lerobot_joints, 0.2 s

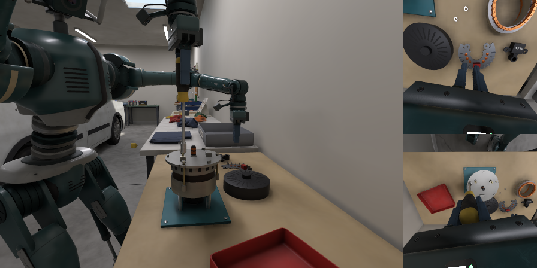R joints 111 23 -86 92 -69 101 -141, 431 -61 363, 0 1 -100, -54 84 0, 29. L joints 93 45 -103 79 -86 80 -134, 540 288 149, 0 0 -100, -22 98 0, 15. Torso joints 403. Base. Camera 588 -521 327, -23 95 -19, 97 24 0
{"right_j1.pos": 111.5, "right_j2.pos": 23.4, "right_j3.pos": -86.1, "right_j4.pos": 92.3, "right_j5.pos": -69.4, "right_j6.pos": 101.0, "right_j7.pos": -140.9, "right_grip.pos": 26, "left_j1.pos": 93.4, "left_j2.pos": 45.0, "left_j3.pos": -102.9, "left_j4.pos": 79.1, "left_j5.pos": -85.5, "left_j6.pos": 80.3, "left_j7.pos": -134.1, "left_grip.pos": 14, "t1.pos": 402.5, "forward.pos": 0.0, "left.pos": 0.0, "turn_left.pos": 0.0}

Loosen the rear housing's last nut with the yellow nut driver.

{"right_j1.pos": 114.0, "right_j2.pos": 27.6, "right_j3.pos": -87.0, "right_j4.pos": 91.9, "right_j5.pos": -67.3, "right_j6.pos": 102.4, "right_j7.pos": -127.5, "right_grip.pos": 0, "left_j1.pos": 96.9, "left_j2.pos": 44.6, "left_j3.pos": -103.4, "left_j4.pos": 90.9, "left_j5.pos": -85.2, "left_j6.pos": 81.5, "left_j7.pos": -137.5, "left_grip.pos": 14, "t1.pos": 400.7, "forward.pos": 0.0, "left.pos": 0.0, "turn_left.pos": 0.0}
